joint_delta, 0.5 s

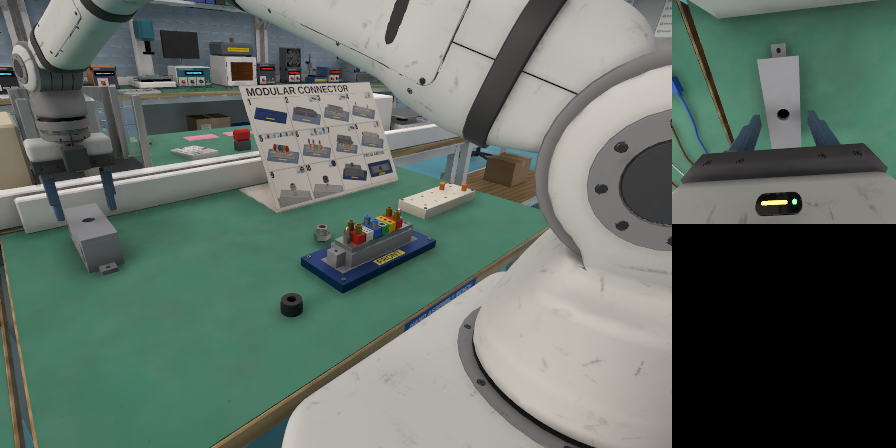R joints -16 64 53 0 63 16, 755 202 84, 0 0 -100, 1 -100 0, 67. Torso joints 529. Base. Camera 26 275 346, 67 -61 -42, -66 -75 4

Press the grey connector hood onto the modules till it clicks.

R499510502500488500500
